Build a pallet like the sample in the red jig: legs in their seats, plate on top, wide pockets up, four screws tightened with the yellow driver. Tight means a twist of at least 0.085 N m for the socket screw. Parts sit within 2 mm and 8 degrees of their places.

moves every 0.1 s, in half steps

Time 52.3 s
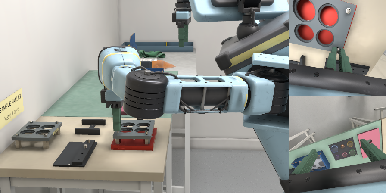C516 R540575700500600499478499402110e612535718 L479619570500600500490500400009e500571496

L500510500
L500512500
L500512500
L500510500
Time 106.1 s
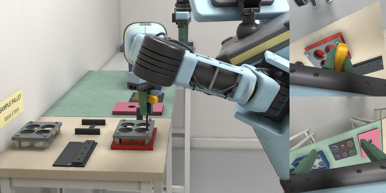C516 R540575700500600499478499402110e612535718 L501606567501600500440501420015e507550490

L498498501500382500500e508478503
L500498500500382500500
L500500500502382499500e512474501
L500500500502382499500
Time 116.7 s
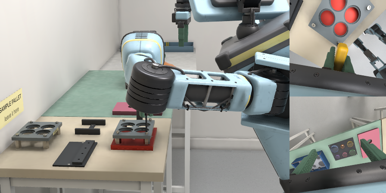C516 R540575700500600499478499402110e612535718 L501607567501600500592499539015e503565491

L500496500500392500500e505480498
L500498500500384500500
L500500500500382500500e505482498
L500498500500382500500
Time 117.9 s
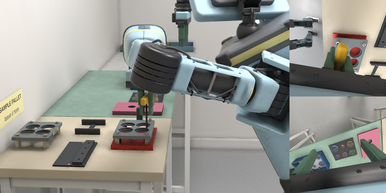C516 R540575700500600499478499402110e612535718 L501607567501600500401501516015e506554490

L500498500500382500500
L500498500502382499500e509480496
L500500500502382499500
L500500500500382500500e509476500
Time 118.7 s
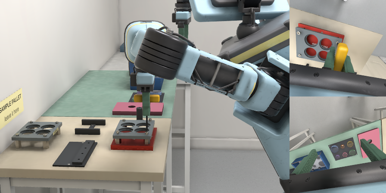C516 R540575700500600499478499402110e612535718 L501607567501600500505500400015e509546490

L498498501500382500500e512474501
L500500500500382500500
L500498500500400500500
L500498500500446500500e507486501
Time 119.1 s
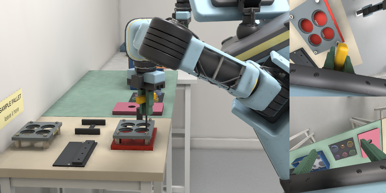C516 R540575700500600499478499402110e612535718 L501606567501600500577500436015e511541491

L500500500500484500500
hold
L500500500500500500500
L500502500500498500500
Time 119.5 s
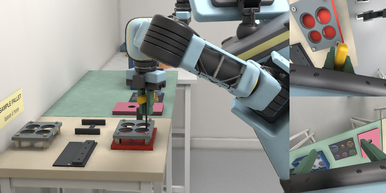C516 R540575700500600499478499402110e612535718 L501606567501600500582500442015e512540491

L502506499500496500500
L502510499500496500500
L500510500
L500510500500516500500
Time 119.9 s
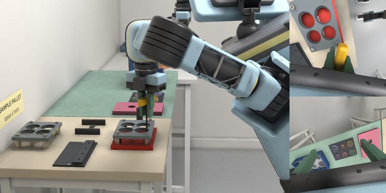C516 R540575700500600499478499402110e612535718 L501608567501600500582500443015e511541491

L500506500500560500500
L500502500500596500500e491520495
L500502500500608500500
L500502500500610500500e491520500
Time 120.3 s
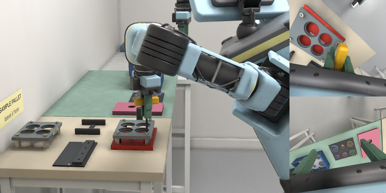C516 R540575700500600499478499402110e612535718 L501609567500600501537500407015e510545490

L502502499500610500500
L502502499498610501500
L502502499498610501500e492518501
L499502498499612498500
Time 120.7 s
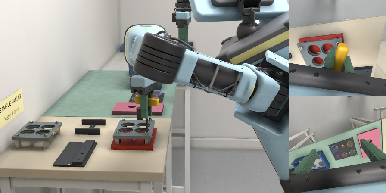C516 R540575700500600499478499402110e612535718 L501609567500600501447501415015e508549490

L501502497499612498500e493520499
L501502497498610501500
L502502499498610501500e493518499
L499502498498610501500
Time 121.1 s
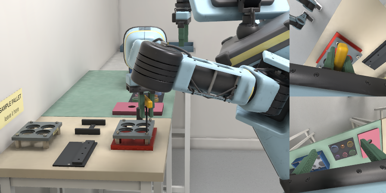C516 R540575700500600499478499402110e612535718 L501609567500600501402501482015e506554490

L499502498498610501500e495514502
L499502498498612501500
L499502498498612501500
L499502498498610501500e496514500
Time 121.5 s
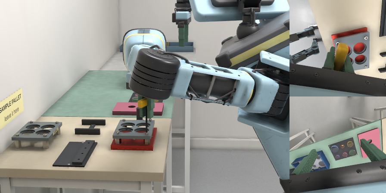C516 R540575700500600499478499402110e612535718 L501609567500600501421500561015e505558490

L499502498500610500500
L499502498500610500500e496514502
L499502498498610501500
L500502500498610501500e495514502
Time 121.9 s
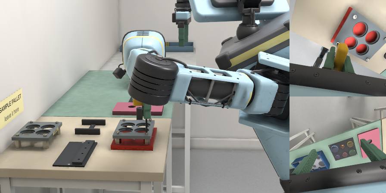C516 R540575700500600499478499402110e612535718 L501609567501600501492499600015e504561490

L500502500498610501500
L499502498500612500500e496514502
L499502498500612500500
L500502500500610500500
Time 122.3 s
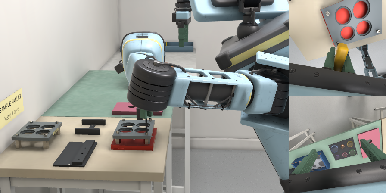C516 R540575700500600499478499402110e612535718 L501609567501600501561499580015e503564490

L500502500500610500500e497512503
L500500500500592500500
L500492500
L500488500500488500500
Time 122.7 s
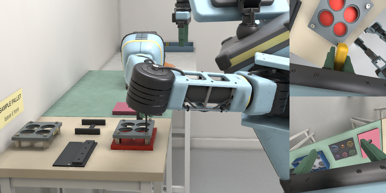C516 R540575700500600499478499402110e612535718 L501608567501600501595499532015e503566491

L502490499500432500500e504480500
L502496499500396500500e505480498
L500498500500382500500
L500500500500382500500e504486498
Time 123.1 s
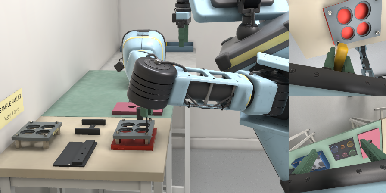C516 R540575700500600499478499402110e612536718 L501607567501600501546499589015e503563490

L500498500500382500500
L500500500499382498500e505480498
L500500500499382498500
L500498500500382500500e506480499
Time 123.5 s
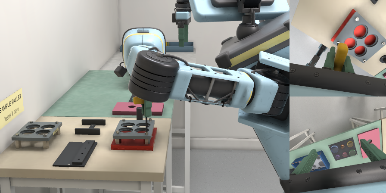C516 R540575700500600499478499402110e612535718 L501607567501600500460500592015e504559490

L500498500500382500500
L500498500500382500500e507476501
L500498500500382500500
L501498502500382500500
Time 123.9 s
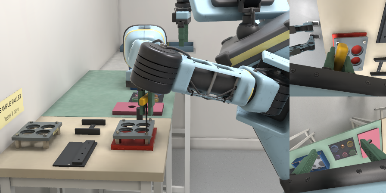C516 R540575700500600499478499402110e612535718 L501607567500600500404500527015e506555490

L500500500500382500500e506482499
L500500500500382500500
L500498500502382499500e509478500
L500498500502382499500
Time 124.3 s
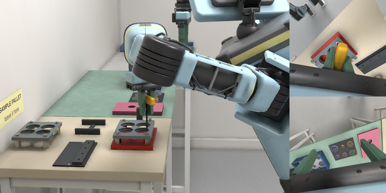C516 R540575700500600499478499402110e612535718 L501607567500600500418500442015e507551490

L500498500500380500500e510474502
L501500502499382498500
L499498503502382499500
L498500501502382499500e512476501
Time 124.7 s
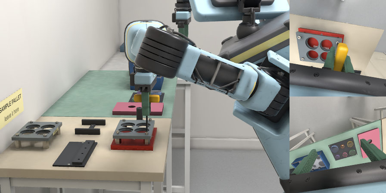C516 R540575700500600499478499402110e612535718 L501607567501600500482500402015e509546490

L499500498500382500500
L500498500500382500500
L500498500500382500500e513472505
L500498500502400499500
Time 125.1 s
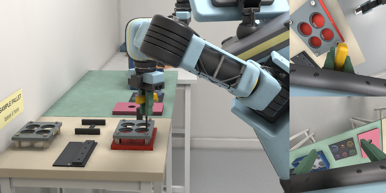C516 R540575700500600499478499402110e612535718 L501606567501600500572499431015e512540491

L500498500500444500500
hold
L500500500500498500500
hold
L500502500
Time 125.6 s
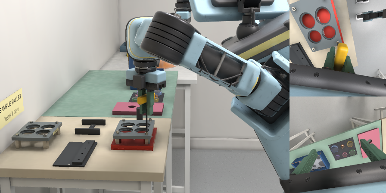C516 R540575700500600499478499402110e612535718 L501606567501600500582499443015e512539491

L500506500500498500500
L500510500e492516497
L500512500500498500500e489522496
L499512498500516500500e489522496
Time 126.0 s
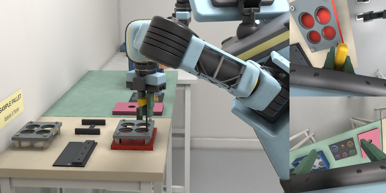C516 R540575700500600499478499402110e612535718 L501608567501600500583499444015e511542491

L500506500500560500500e490520498
L500502500500596500500
L500502500500608500500
L500502500500610500500e492520497
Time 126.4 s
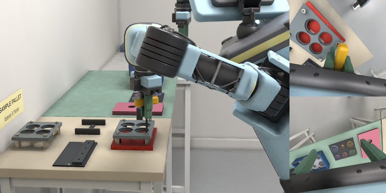C516 R540575700500600499478499402110e612535718 L501609567501600501536500407015e509547490

L500502500500612500500
L502502499498610501500
L502502499498610501500e493516499
L501502497500612500500
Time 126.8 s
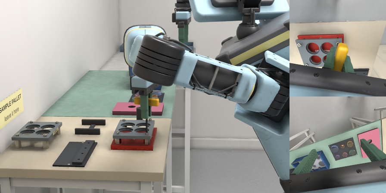C516 R540575700500600499478499402110e612535718 L501609567501600500455501411015e507551490

L501502497500612500500
L501502497498610501500e494516501
L500502500498610501500
L500502500498610501500
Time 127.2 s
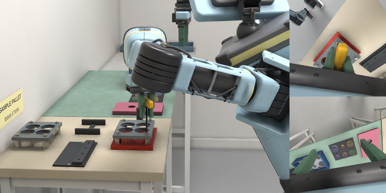C516 R540575700500600499478499402110e612535718 L501609567501600501404501473015e506555489

L499502498498612501500e495514502
L499502498498610501500
L499502498498608501500e498504501
L499502498498608501500
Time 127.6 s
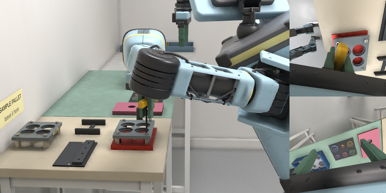C516 R540575700500600499478499402110e612535718 L501609567501600501415500553015e505558490

L499502498498608501500e497508499
L499502498498610501500
L499502498498610501500
L499502498498610501500e496514500
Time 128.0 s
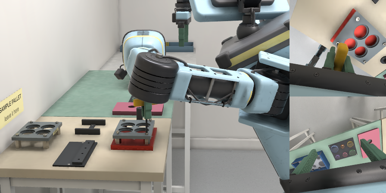C516 R540575700500600499478499402110e612535718 L501609567501600500481500598015e504561490

L499502498500612500500
L499502498500612500500e497512499
L499502498499610503500
L499502498499606503500
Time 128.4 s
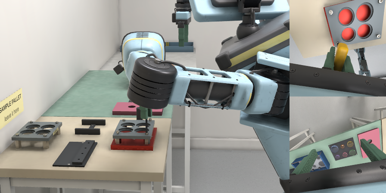C516 R540575700500600499478499402110e612535718 L501609567501600501551499586015e503563490

L499502498498598501500e496512502
L497502499500584500500
L499502498500562500500
L499502498498540501500
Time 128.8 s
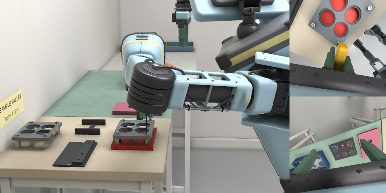C516 R540575700500600499478499402110e612535718 L501609567501600501595499531015e503566490

L500502500498520501500
hold
hold
L499500498500490500500
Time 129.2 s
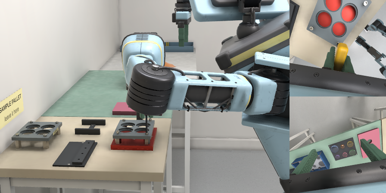C516 R540575700500600499478499402110e612535718 L501609567500600501597499523015e503567491

L499498498500480500500
L499490498500482500500
L500482500498484501500e503480501
L500480500498450501500e503474503
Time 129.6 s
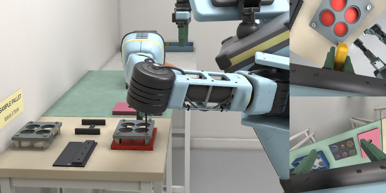C516 R540575700500600499478499402110e612535718 L501607567500600501594499535015e503565490

L500484500500406500500e505476502
L497486499500386500500e506476499
L496484500499382498500e506474499
L490482502500382500500e505474502
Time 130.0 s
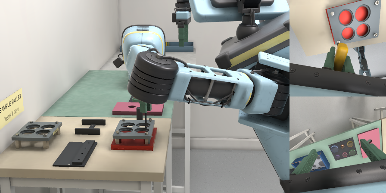C516 R540575700500600499478499402110e612535718 L501604567500600500542500591015e504559490

L488488503500382500500e504478505
L484490503500382500500e504480505
L479492503500380500500e505480502
L477496502500380500500e505480502
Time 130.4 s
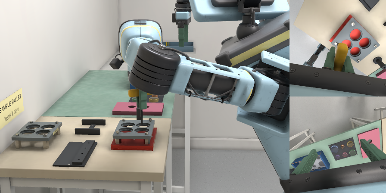C516 R540575700500600499478499402110e612535718 L497601567501600500455500589015e505555491

L477498502500382500500e504482505
L475498503500382500500e504482505
L476500504500382500500e502486505
L476498504500382500500e503482507
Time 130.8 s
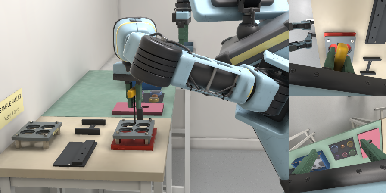C516 R540575700500600499478499402110e612535718 L492601568501600500402501521015e506551492

L476500504500380500500e503484507
L475500503500380500500e504482509
L475500503500382500500e504482509
L476498504501382502500e503482512
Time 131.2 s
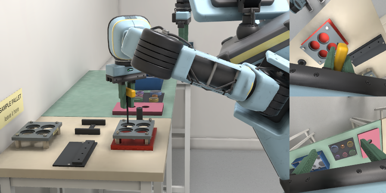C516 R540575700500600499478499402110e612535718 L486601569501600500422501437015e507547494

L476500504500382500500e505480511
L477502504502380499500e505480511
L480504505502380499500e505482511
L484506503500382500500e505482511
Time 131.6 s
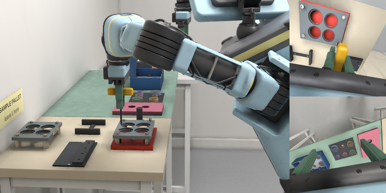C516 R540575700500600499478499402110e612535718 L481602570501600501501501400015e508543497

L487510501500382500500e505482511
L492510501500382500500e508480507
L494510501500390500500e507482510
L497506499500430500500
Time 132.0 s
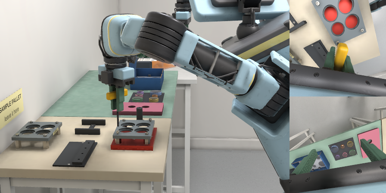C516 R540575700500600499478499402110e612535718 L479604570501600500577500436015e509539499

hold
L500500500500496500500
hold
hold
